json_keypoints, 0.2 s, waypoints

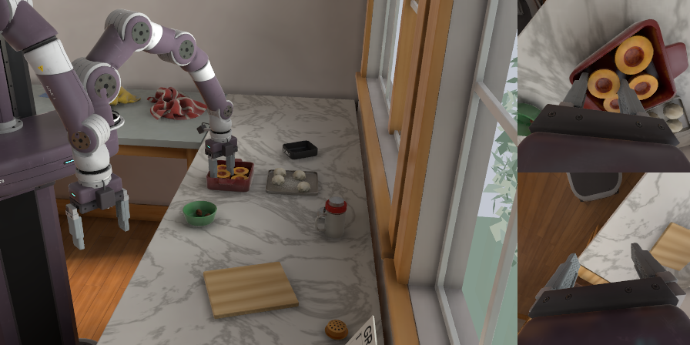R 349 22 220, 0 0 -100, 0 100 0, 94. L 31 621 45, 0 1 -100, 10 99 1, 55. Base. Camera 1293 -438 854, -64 63 -44, 69 72 1
{"right": {"points": [348.7, 22.4, 339.9, 348.6, -34.9, 220.1, 348.6, 79.1, 219.8]}, "left": {"points": [30.8, 619.4, 165.2, 34.6, 657.7, 45.5, 27.1, 583.5, 44.8]}, "base": [0.0, 0.0, 0.000]}

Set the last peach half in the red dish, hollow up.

{"right": {"points": [349.0, 22.7, 339.7, 348.8, -34.7, 219.9, 348.8, 79.3, 219.6]}, "left": {"points": [31.0, 616.9, 155.2, 34.8, 654.6, 35.5, 27.4, 581.1, 34.9]}}
